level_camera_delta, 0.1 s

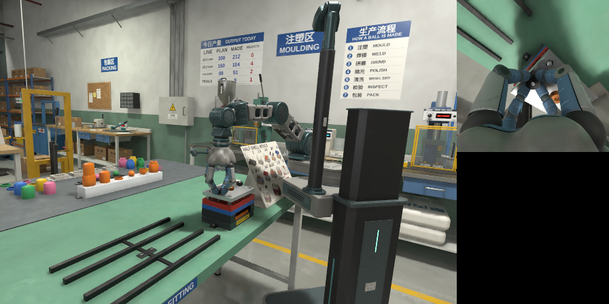R -21 270 890, 0 100 1, 60 -1 80, 21, tips 0 -20 156, 20 0 156, 0 21 157, -20 0 156. Base. Camera 1207, 1 15 99, 100 -5 0

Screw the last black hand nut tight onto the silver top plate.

R500498500500500500485t500516491i474500484m500470481r527500483 B500500500
